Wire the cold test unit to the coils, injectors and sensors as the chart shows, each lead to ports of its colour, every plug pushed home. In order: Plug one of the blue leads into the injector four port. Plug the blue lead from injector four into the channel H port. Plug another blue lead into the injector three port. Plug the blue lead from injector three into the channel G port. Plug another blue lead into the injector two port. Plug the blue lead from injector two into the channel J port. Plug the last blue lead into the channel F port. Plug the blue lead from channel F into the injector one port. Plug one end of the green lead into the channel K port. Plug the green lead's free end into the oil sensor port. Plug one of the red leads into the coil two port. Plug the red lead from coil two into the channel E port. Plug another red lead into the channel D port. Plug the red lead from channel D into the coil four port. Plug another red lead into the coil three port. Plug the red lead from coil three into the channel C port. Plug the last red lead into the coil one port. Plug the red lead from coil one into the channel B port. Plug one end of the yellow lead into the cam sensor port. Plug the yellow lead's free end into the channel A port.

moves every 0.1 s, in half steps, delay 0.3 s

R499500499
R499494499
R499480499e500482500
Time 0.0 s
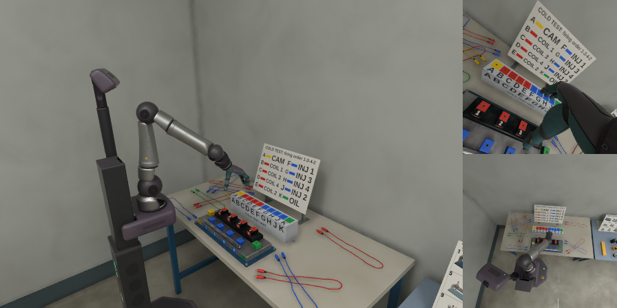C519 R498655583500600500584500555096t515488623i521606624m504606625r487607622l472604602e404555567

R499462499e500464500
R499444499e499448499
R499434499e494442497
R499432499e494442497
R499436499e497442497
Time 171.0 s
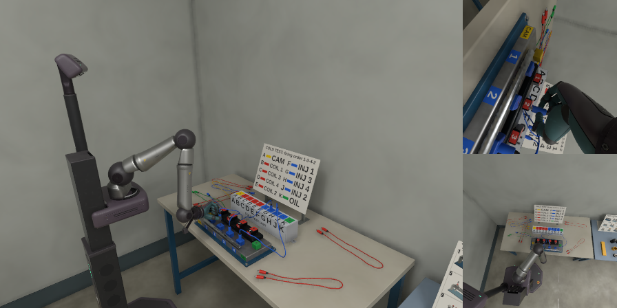C519 R479697579590541511489499599002t517533606i519556609m507545563r490543556l478542551e442588568

R497518500
R497524500
R497526500t500508496
R497524500
R497520500
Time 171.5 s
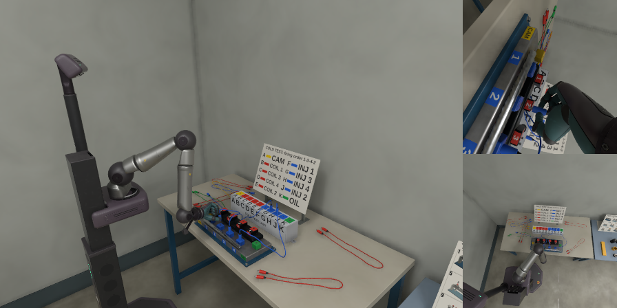C519 R478699579590541511489499599002t517533606i519556609m507545563r490543556l478542551e443590568

R499516499
R499512499
R498508496503500500500
R497506495507500501500
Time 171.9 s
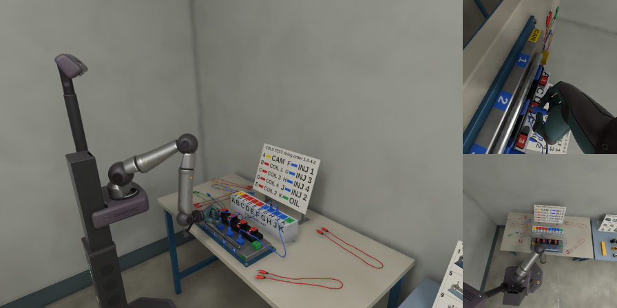C519 R478702579590542511489499599002t516533607i519556609m507545563r490543556l478542551e444593567

R498508493509500502500t501510495i503486492
R498512493510500501500t501512493i503485490
R498514493510500501500t502514492i504483489
R498518493509500502500t503515491i504481487
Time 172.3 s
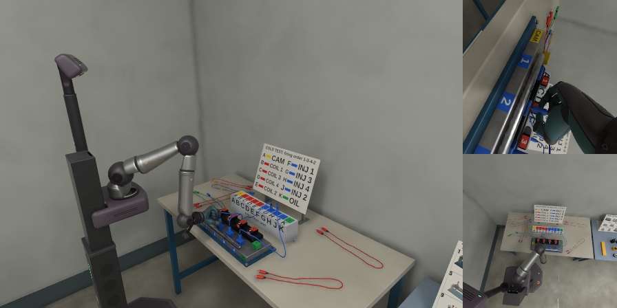C519 R478704579590541512489497599002t516534607i518556609m507545563r490543556l478542551e445595566

R498518493t504516491i505480486
R500520494t504517490i505479485
hold
R501514496
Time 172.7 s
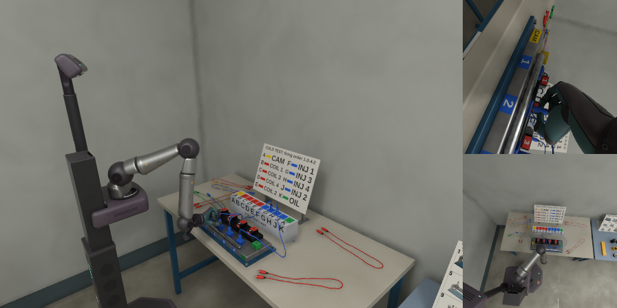C519 R478705578590541514488492599001t514535606i518556609m507545563r490543556l478542551e446598564

hold
hold
Rt505517490i504480487
hold
hold
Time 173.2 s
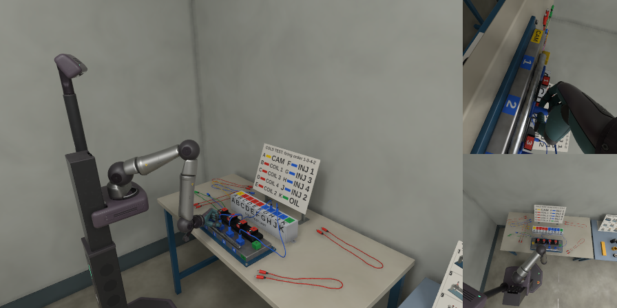C519 R479706578590541514488491599001t514535605i518556608m507545563r490543556l478542551e446599563

R499504499493502499500
R497498500489502498500
R496498502489500498500
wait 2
R496500499497500500500
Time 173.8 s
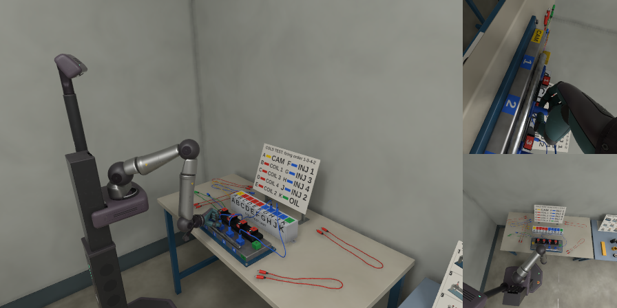C519 R479706578590542512489494599001t515535606i519556608m507545563r490543556l478542551e446598565

hold
hold
hold
R497502497500500497500
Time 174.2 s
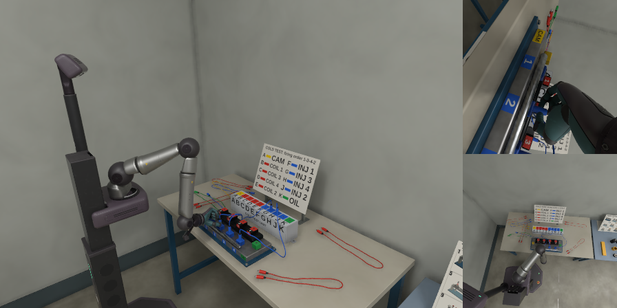C519 R479705578590541512489496599001t516534606i519556609m507545563r490543556l478542551e446597566

R496502496501500496500
R497502495504500496500
R495502493507500498500
R497506492507500501500
R497510492507500501500
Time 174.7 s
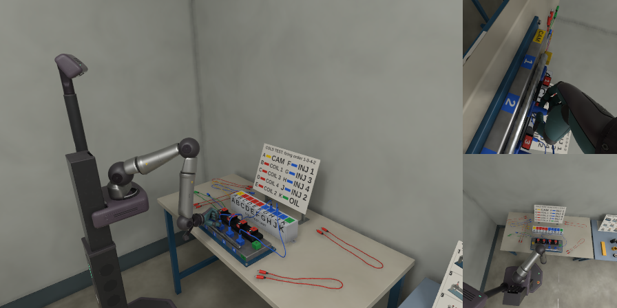C519 R478705578591540512489496599001t516534606i519556609m507545563r490543556l478542551e446598565

R498514493
R498518493
R498518496
hold
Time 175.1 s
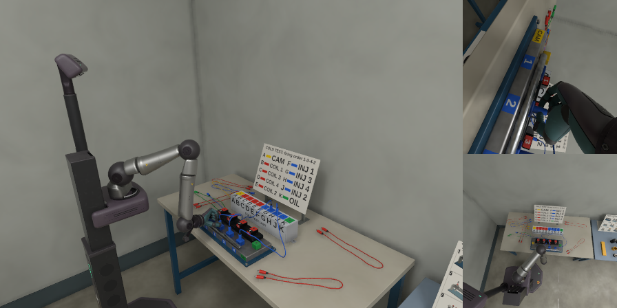C519 R478705578591539514489492599001t516535606i519556609m507545563r490543556l478542551e447600563

R498518496
R497518495
hold
hold
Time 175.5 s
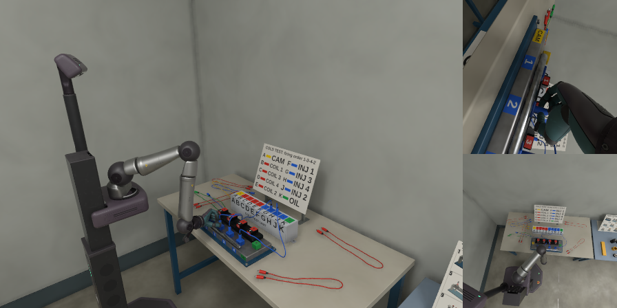C519 R478706578591539514489491599000t514535605i519557609m507545563r490543556l478542551e447601563

hold
R496508496493500499500t504509496i502488494
R496502499487500499500t501500500i500499500
R497500500t500497501i500501500
Rt500495500i500503499
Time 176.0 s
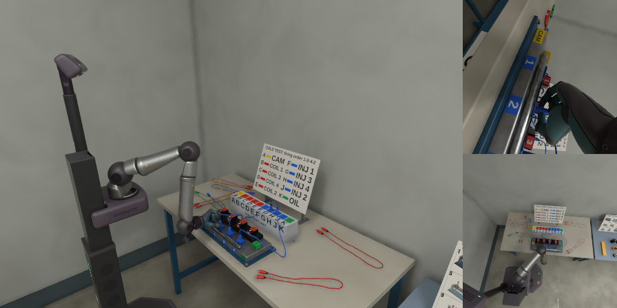C519 R478706578591539514489491599000t513535605i518557609m507545563r490543556l478542551e447601563

Rt500489499i499511498m500499503r500499502l500499501
R496498499t503489500i499512498m500499506r500496503l501497503
R491496498t504496501i499507499m500500506r500499505l500499504
R486494498i500501500m500500506r500499504l500499503
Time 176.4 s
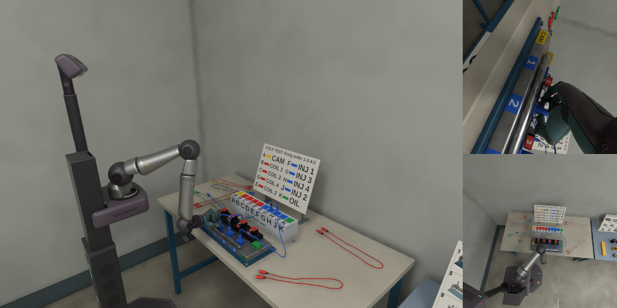C519 R478707578591540512489496599009t512529605i518563608m507544564r490543556l478542551e446599565

R476486497t502503500i500498500m500500505r500501505l501499506
R466474496t501501500m500500504
R459454495500500503500r500500503
R459432495499498507500t500501500r500499503
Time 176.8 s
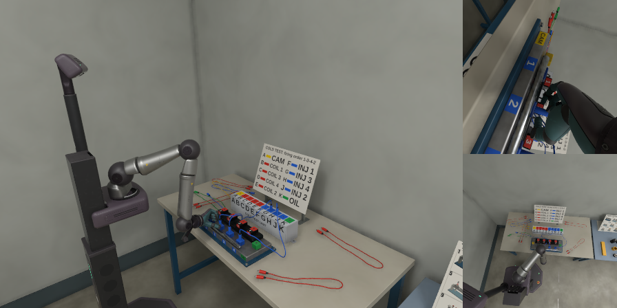C519 R477706578591540512489496599016t516525606i517569608m507544572r490541562l478539556e446599565

R466412496499496516500t500502499i500497499r500499501
R476396500498494523500t500501500i500499500r500500501
R488392505499492531500t500503499i500497499m500500499r500500499l500500499
R495392512499492537500t500499501i500500501m500500501r500500501l500500501
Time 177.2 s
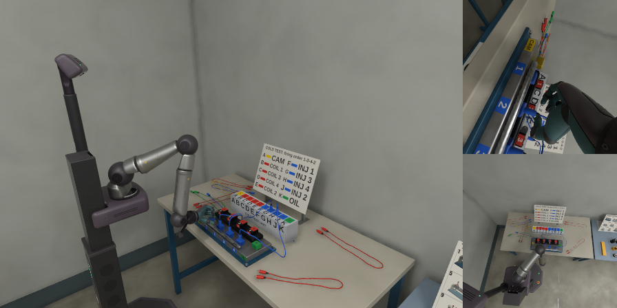C519 R471697577589543513488496599014t517527606i517568607m507544574r490540566l479539559e443589566

R497402519500496543500t500502500i500497500m499500500r500500499l500501500
R497414527501498544500t500499501i500501501m500500501r500500501l500500501
R498430538503502545500i500501500
R500446548504506547500
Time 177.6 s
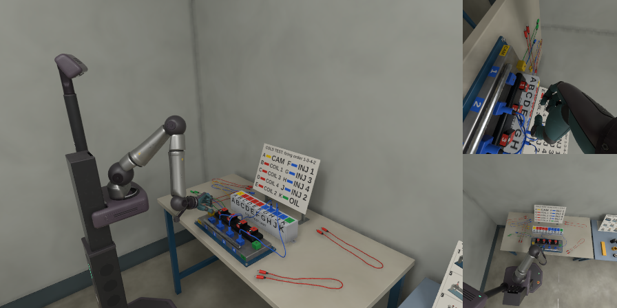C519 R469681579579559516485494599012t517528606i517566608m506544574r490540566l479539560e427566571

R501462562504510547500
R500478572507514546500
R499494582508518545500
R497508588510522546500
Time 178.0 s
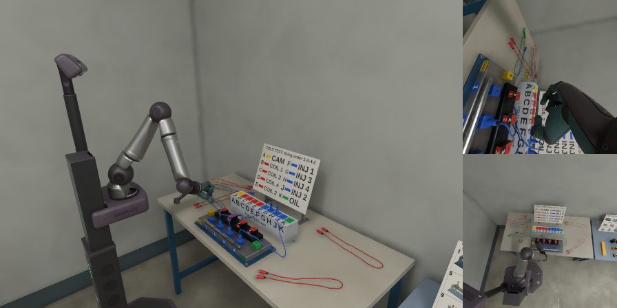C519 R468672586562577516489489599013t517527607i517567608m507544574r490540566l479539560e413555576

R496520595511524545500
R496528601511526545500
R496538604512526543500
R495544605512528543500
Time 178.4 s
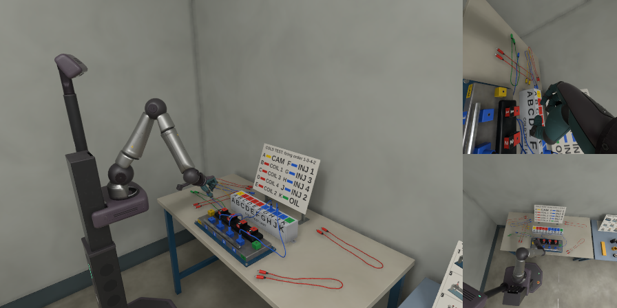C519 R467673600542589514503483598013t517527607i517567608m507544574r490540566l479539560e410553582

R495548605512528540500
R495550605511528539500
R495552602509528538500
R496552601511528536500
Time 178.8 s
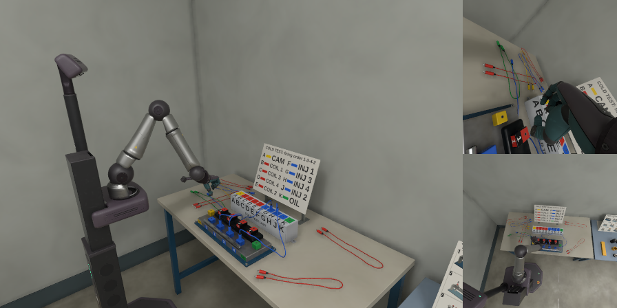C519 R466680617522596515522480595013t517527607i517567608m507544574r490540566l479539560e413557588

R494548597509530535500
R494546591507528531500
R492542587506528529500
R493540583506526527500
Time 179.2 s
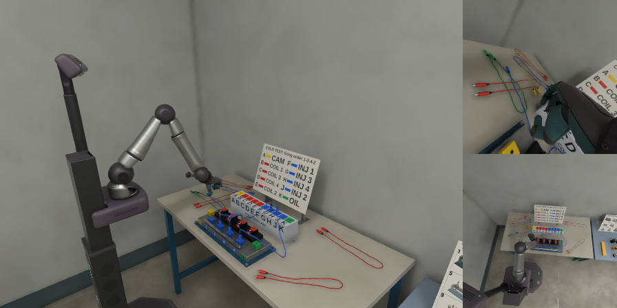C519 R465688633504598518541482589013t517527607i517567608m507544574r490540566l479539560e417564595

R493536580506526527500
R492532578506526524500
R492530576505526521500
R486530576505528521500
